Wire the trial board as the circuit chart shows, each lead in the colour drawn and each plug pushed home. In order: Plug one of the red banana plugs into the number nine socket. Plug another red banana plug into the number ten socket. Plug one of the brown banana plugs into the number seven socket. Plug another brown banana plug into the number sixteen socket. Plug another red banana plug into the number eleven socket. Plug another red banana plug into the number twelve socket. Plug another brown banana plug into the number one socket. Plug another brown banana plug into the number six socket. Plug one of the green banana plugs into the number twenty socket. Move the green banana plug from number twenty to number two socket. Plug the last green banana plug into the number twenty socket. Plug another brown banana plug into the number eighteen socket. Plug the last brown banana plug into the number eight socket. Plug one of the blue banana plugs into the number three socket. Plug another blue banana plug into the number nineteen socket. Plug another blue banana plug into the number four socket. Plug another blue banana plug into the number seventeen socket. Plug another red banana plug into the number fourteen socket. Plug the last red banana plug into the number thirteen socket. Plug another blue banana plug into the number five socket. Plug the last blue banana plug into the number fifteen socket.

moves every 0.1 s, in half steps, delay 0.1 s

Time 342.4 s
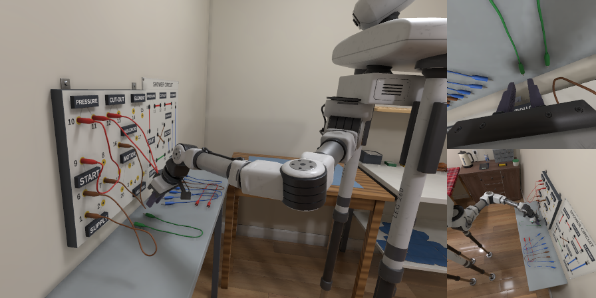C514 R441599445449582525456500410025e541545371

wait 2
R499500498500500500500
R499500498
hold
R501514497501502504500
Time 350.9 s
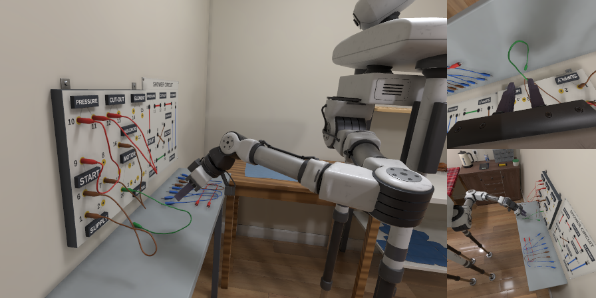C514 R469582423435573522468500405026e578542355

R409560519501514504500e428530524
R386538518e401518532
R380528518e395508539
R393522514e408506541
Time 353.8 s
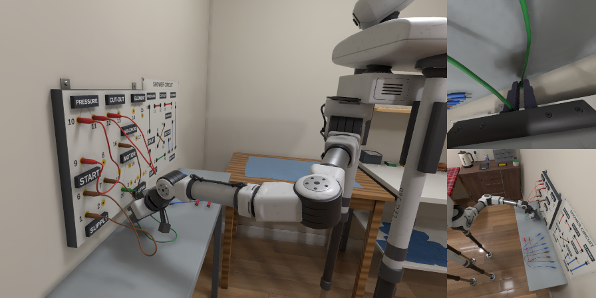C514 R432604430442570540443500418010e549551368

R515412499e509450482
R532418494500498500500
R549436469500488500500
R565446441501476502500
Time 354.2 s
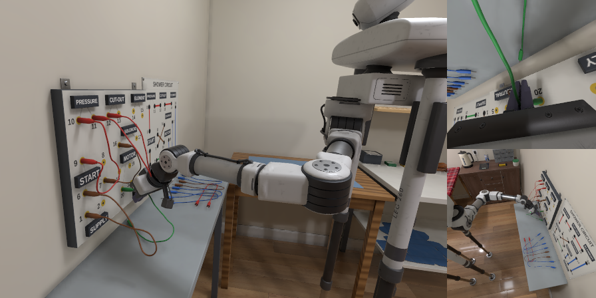C514 R435587430442571540444500417002e550542365

R568448404501462504500
R508486499501500502500 B500500500
R514482491
hold
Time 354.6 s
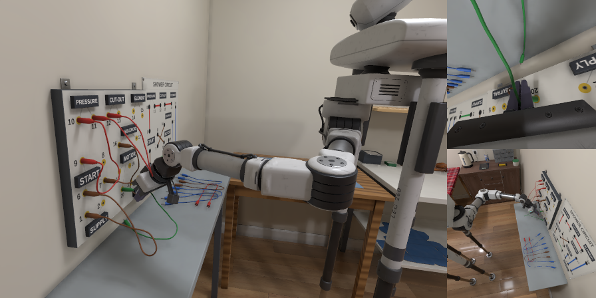C514 R436586428442574535449502414002e551540364

R522478489
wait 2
R520478489
R518480490
R515480489
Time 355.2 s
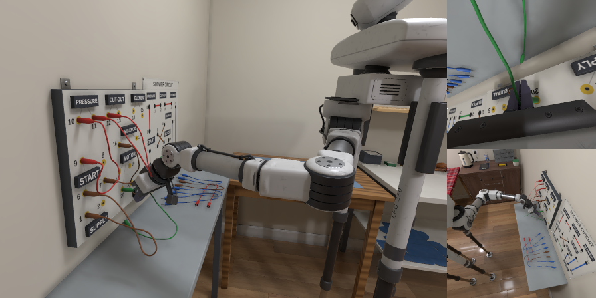C514 R436586428442573535450502414002e551540364

R515480489
R514480491
R514482491
R514482491
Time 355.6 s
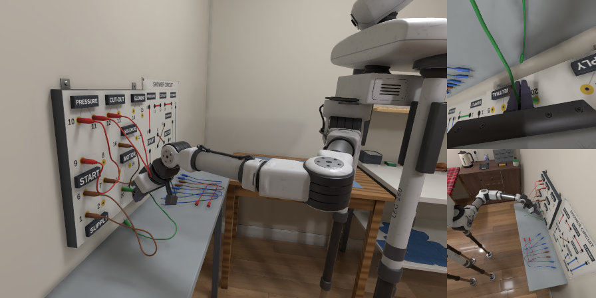C514 R435586428442573535450502414002e551541365

R512484492
R510484492
R512484492501500504530
hold
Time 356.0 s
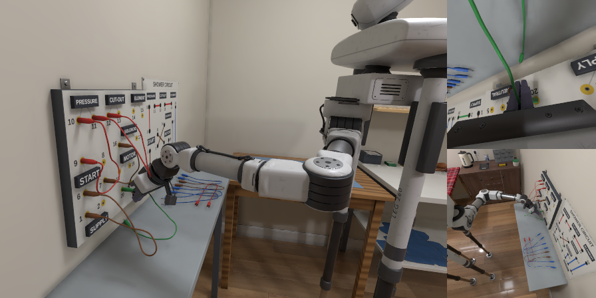C514 R435587428441573535450502414002e550541365

hold
hold
hold
hold
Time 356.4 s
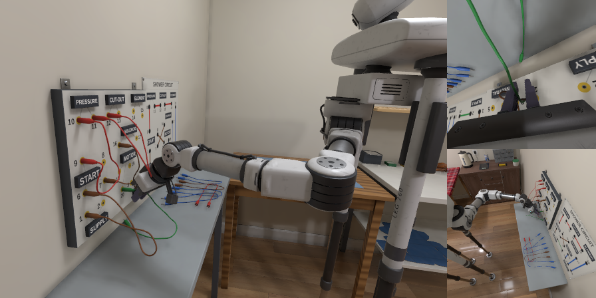C514 R436585427441572536450501414022e551541364

hold
hold
hold
hold
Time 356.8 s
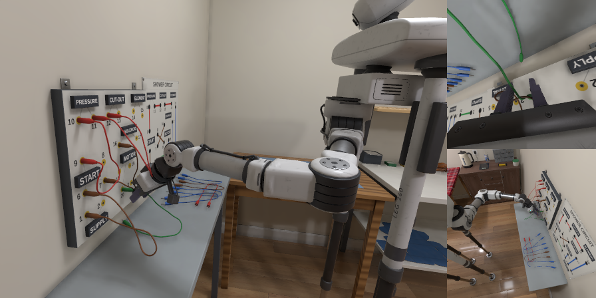C514 R436585427440572536450501414031e552541364

hold
hold
hold
hold
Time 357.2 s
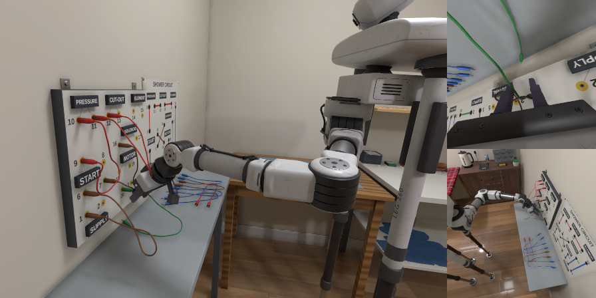C514 R436585427440572536450501414031e552541364

hold
hold
hold
hold
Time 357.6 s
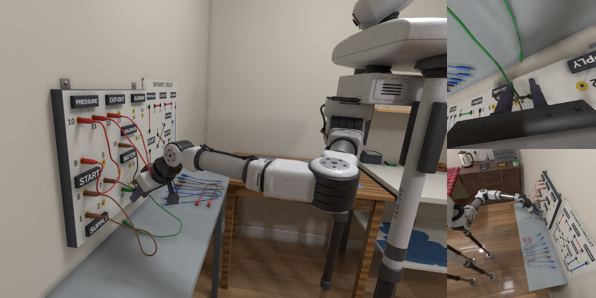C514 R436585427440572536450501414031e552541364

hold
R516472492
R535448484497496499500e529464480
R559460487491478486500e523440482
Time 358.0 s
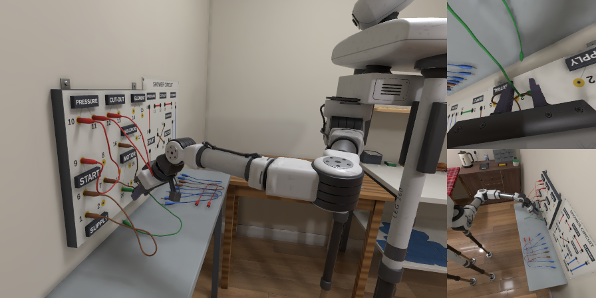C514 R439581426440572535450501413032e553540363

R575488497486462471500e506426492
R579514504486452463500
R579530510488448458500
R580534512491446454500
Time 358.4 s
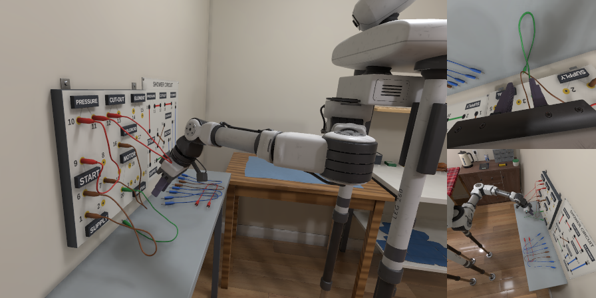C514 R454579425450586512477501403032e556527361

R576532515496448455500e459468524
R564526515499458465500
R545520510500470475500
R525512506501484485500
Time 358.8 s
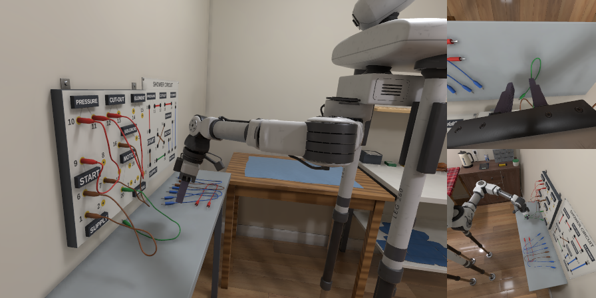C514 R469585428475597497511500401032e548520365

R509504503500494494500
hold
hold
hold
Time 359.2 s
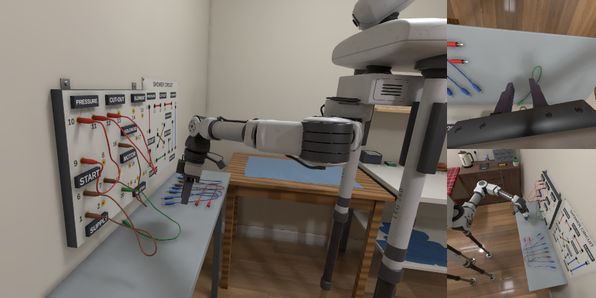C514 R471586429480598496516500401032e547520366

hold
hold
hold
hold
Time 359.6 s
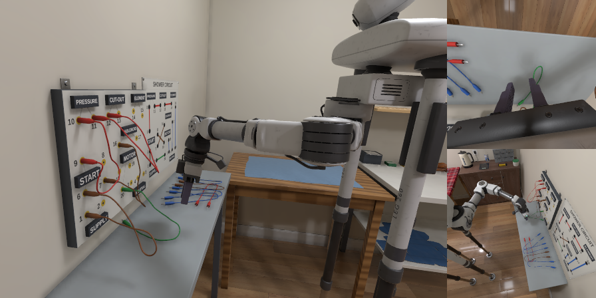C514 R471586429480598496516500401032e547520366

hold
hold
hold
hold
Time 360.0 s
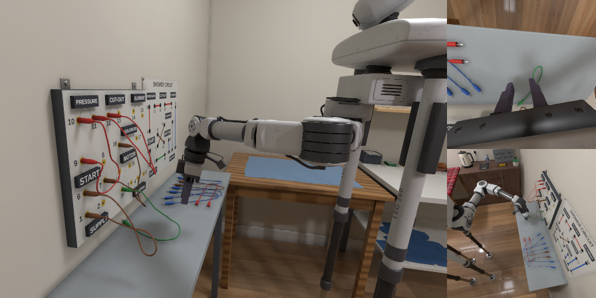C514 R471586429480598496516500401032e547520366

R496502501500502500488
R478514511500516506500
R456530521500530513500
R437544525500542519500e480536511
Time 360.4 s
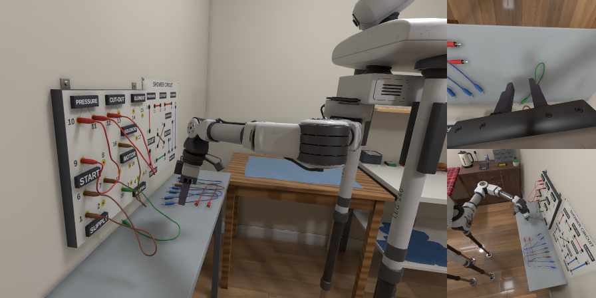C514 R468588430477597498508500400032e546521367

R428554526501548523500e482540510
R432558512503544522500e492546507
R439556495504534518500e501552502
R448544475505526515500e508538498
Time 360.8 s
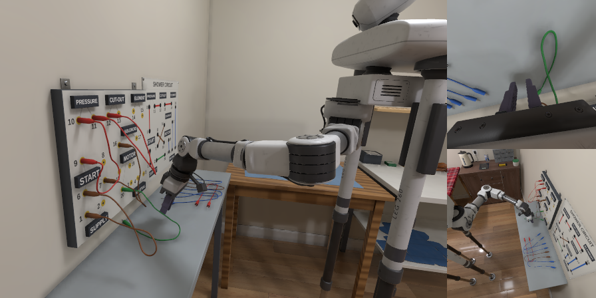C514 R453600434464593509476500403020e542530369

R458536463504520511500
R467520452502516506500
R474506447501512502500
R479500450501510502500
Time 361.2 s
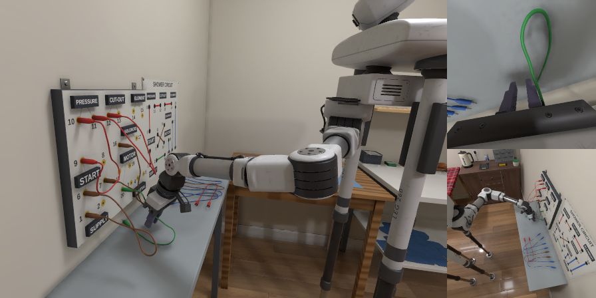C514 R445607425460590516462500407020e544537368

R484500459501508502500
R489500474500504500500
R497500490e496492501
R499500498
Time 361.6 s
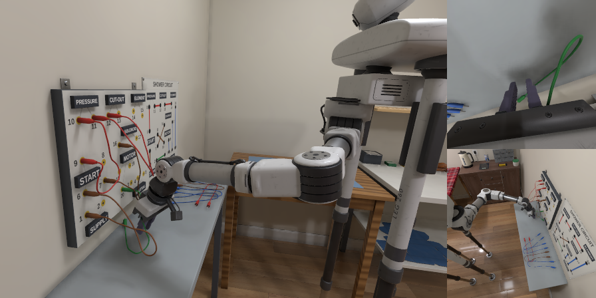C514 R442607418461590519458500409020e546539367

hold
hold
R496500501501500502504
R479500507503496510500
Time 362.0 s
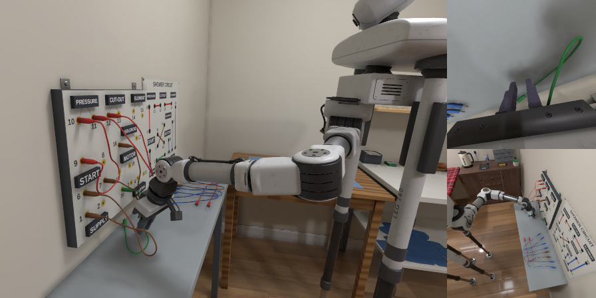C514 R442607418460590519458500409020e546537367

R461500511508492516500
R452500514509492522500
R449500512509492522500
R453502511509492520500
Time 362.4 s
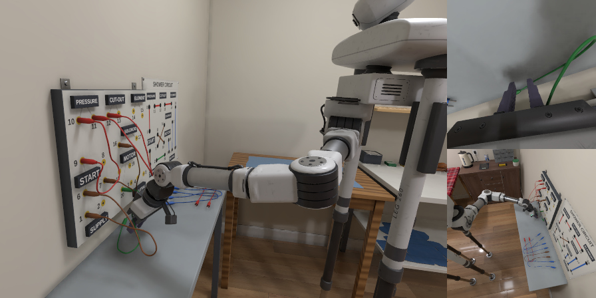C514 R434607420448583521463500407024e545542368

R463506510506492517500e491522511
R478514505e492514509
R490518501501498504500e496510506
R496512501
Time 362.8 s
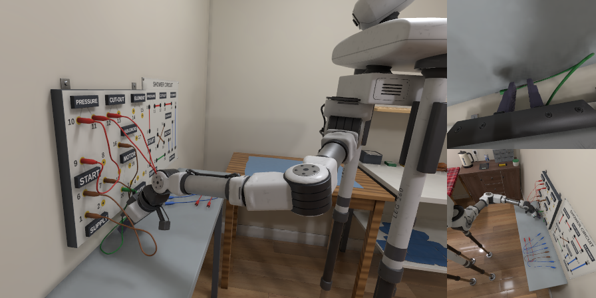C514 R427609422440577521467500406024e544547370

hold
hold
R500502500500500500497
hold
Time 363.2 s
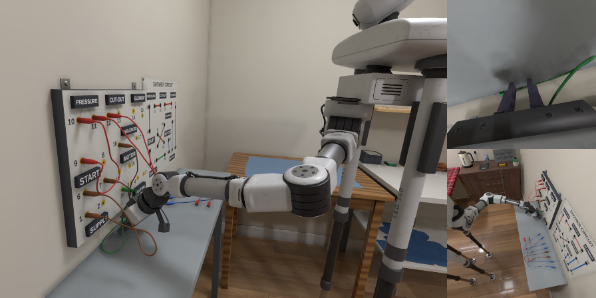C514 R427610422439576521467500406023e543548371

hold
R499502498499500498497
hold
R499500498498500501497
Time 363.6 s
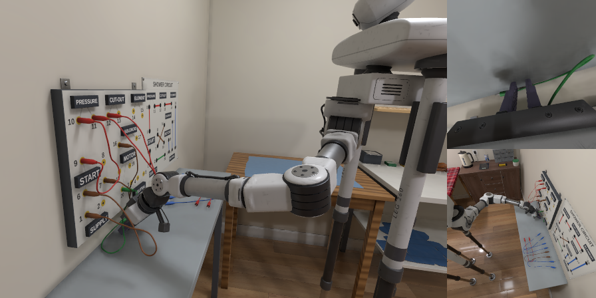C514 R427610422439577522467500406018e543548371

hold
R500502500500500500497
hold
R500502500500500500497
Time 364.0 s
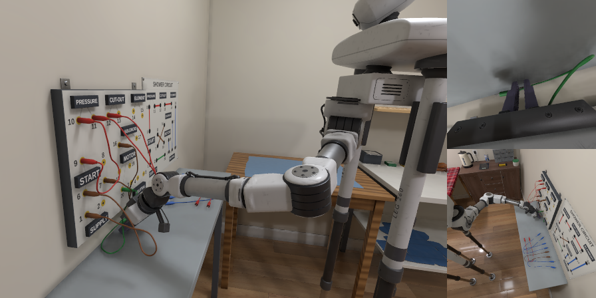C514 R427610422439576521467500406012e543548371

hold
R499502498500500500497
hold
hold
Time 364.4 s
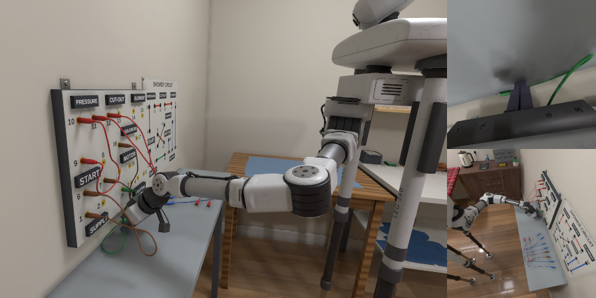C514 R427610422439576522467500406001e544548371

hold
hold
R527490504496494495519
R560478510496488487539
R585468516493484479500e524462475
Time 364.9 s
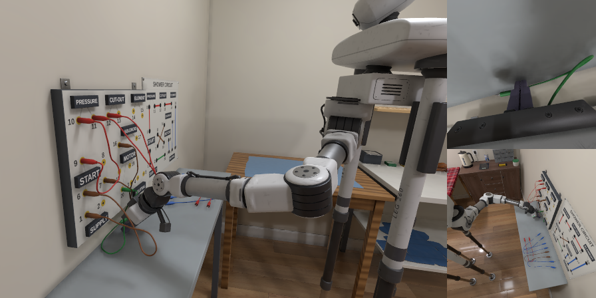C514 R429609422440577520468500405001e545547370

R603466519493480473500e517452480
R611458516493476466500e511442484
R612448508494476462534e510438486
R608438494495476459500e511434488
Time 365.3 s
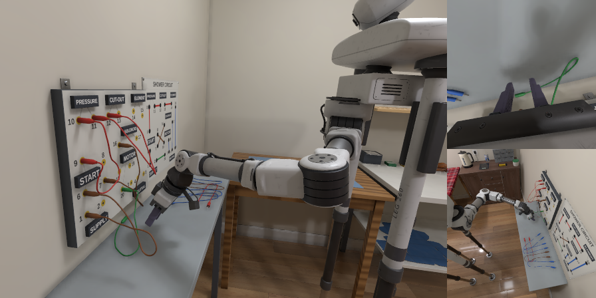C514 R450601425453588508483500402040e549538365

R600434484495478459500
R579442483497484465500
R557456488500488473500
R532476494
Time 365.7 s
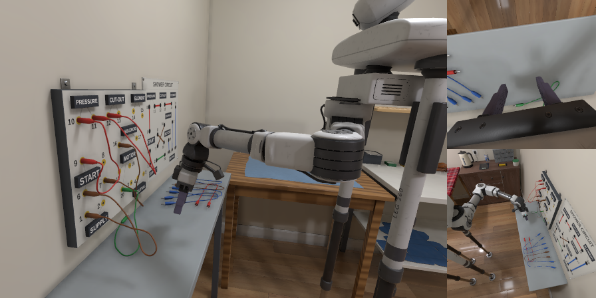C514 R470588423478598500498499400060e552525363

R512492498500498494500e502486499
R502498499
hold
hold
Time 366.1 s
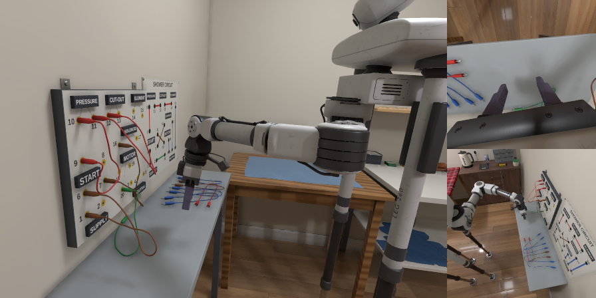C514 R474585422485599499501500400060e552522363

R473480502501504516462
R444460504501510535500
R423442504502514550500
R411434506504516558500e522510489
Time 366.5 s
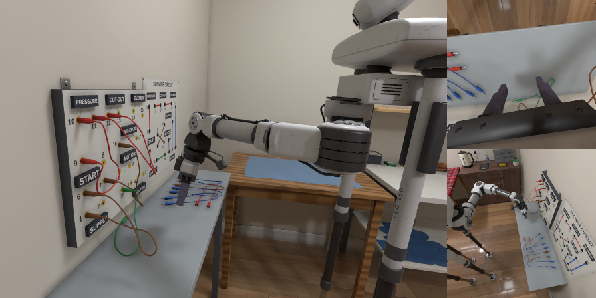C514 R468581422472596501498500400060e553522362

R404442508505516553500e507520496
R406460510505512542483e490528503
R421488509504506524500e476522510
R442506509501502510500
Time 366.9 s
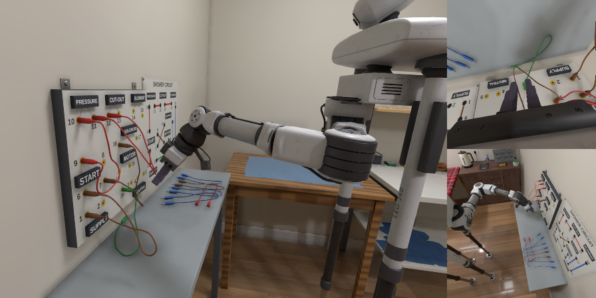C514 R449569424440579508487500401017e554526362

R468508504
R490504501
hold
R500500500
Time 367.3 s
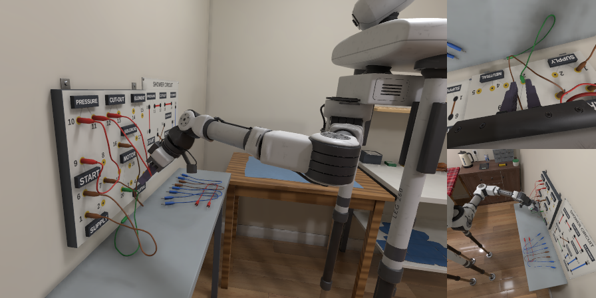C514 R441570425437577509486500401017e550528364

hold
hold
R483506499
R466512499
R460518500
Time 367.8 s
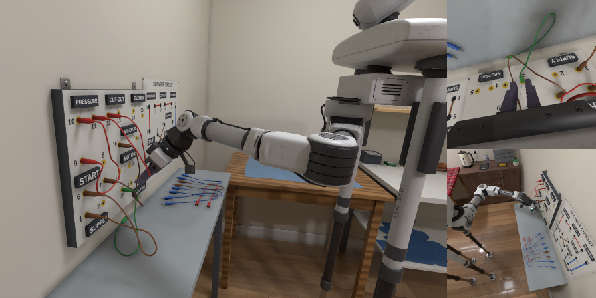C514 R438571424436577509486500401017e549529364

R463518504501500502500e474508517
R469518508e476506516
R474520511
R482522508
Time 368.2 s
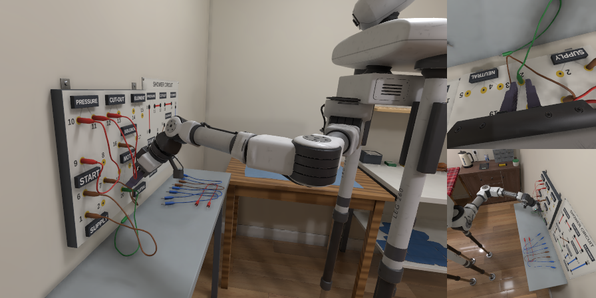C514 R431575426436576509486500401017e543531368

R487518504
R492510501
hold
hold
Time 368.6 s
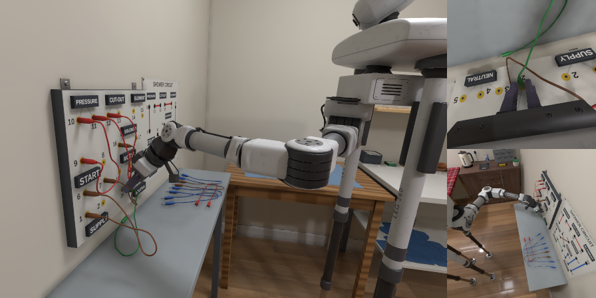C514 R428578426436576509486500401017e541533370

R500500500500500500482
hold
hold
hold
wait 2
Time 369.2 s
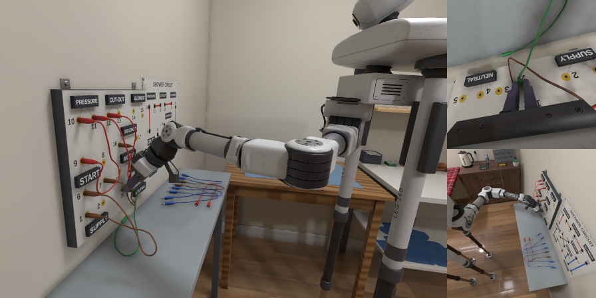C514 R428578426436576509486500401010e541533370

hold
hold
R510500499
R520500498
R528500497
